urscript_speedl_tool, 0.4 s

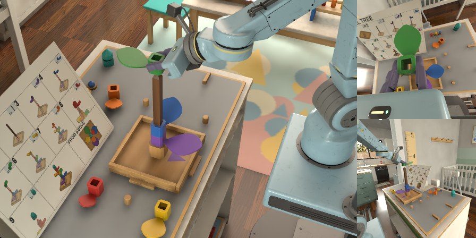R -36 695 885, -80 51 32, 37 1 93, 33. Base. Camera 1036, 1 71 70, 100 -1 0

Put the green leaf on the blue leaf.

speedl(in_tool([-0.036, 0.008, 0.020, 0.00, 0.00, 0.00]), a=5)
rq_move(255)
set_base([0.000, 0.000, 0.000])
